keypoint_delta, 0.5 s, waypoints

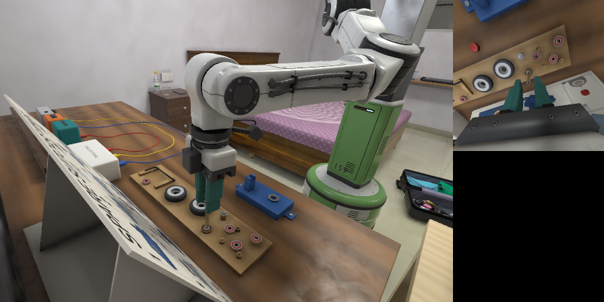R -17 282 359, 0 100 0, 57 0 -82, 26. Camera 370, 3 44 90, 100 -7 0

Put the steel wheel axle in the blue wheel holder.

R500523499
